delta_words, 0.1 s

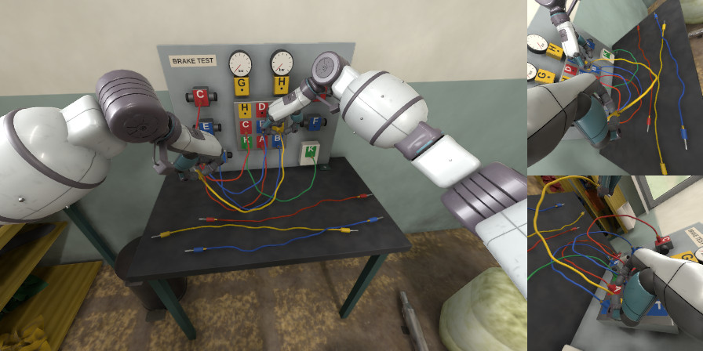R 57 339 673, -5 91 41, -99 0 -11, 11, tips 24 36 134, 26 81 136, 8 55 92. L -169 340 435, -30 93 23, -74 -7 -67, 0, tips 25 -43 134, 27 -71 135, 9 -56 78. Base. Head -3 38. Camera 557, 0 62 79, 100 0 0

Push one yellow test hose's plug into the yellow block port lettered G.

R right 8 up 12 near 44 tipaway 0 close 2t500500500i500499500m500499501 L left 36 down 6 near 9 ccw 6 tipright 2 close 1t500495498i501506497m500500500 B500500500
